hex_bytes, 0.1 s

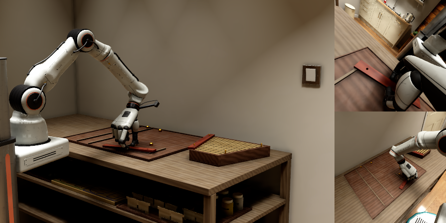R -183 580 2212, 3 100 -2, -48 0 -88, 13, tips 24 41 154, 25 88 156, 9 62 96, -14 58 86, -30 57 77. Base. Camera 1414, 0 18 98, 100 0 0

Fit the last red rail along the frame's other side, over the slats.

800800800800800800FFF8008008008008008008008008007FA8087EE800800800800800800
